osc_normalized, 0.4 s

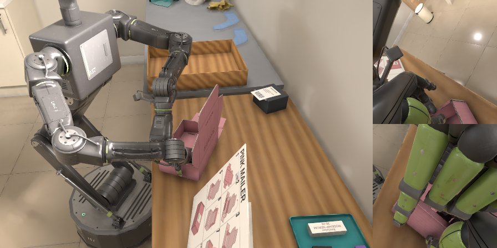R 513 -167 808, 1 0 -100, -12 99 0, 10, tips 15 34 123, 21 59 124, 4 58 123, -12 58 121, -27 60 109. L 446 -166 888, 15 12 -98, -9 99 11, 30, tips 15 -29 124, 20 -96 127, 4 -51 125, -13 -53 122, -27 -53 109. Base. Camera 855 -857 1639, -33 71 -62, 92 39 -3

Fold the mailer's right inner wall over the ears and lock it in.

[0.000, 0.000, 0.000, 0.000, 0.000, 0.000, 1.00, 0.000, 0.000, 0.000, 0.000, 0.000, 0.000, 0.000, 0.000, 0.000, 0.000, 0.000, 0.000, 0.000, 0.000, 0.000, 0.000, 0.000, 0.000, 0.000, 0.000, 0.000, 0.44, -0.006, -0.029, 0.000, 0.000, -0.006, 0.000, 0.000, 0.000, 0.000, 0.000, 0.012, 0.001, 0.000, 0.000, 0.000, 0.000, 0.000, 0.000]
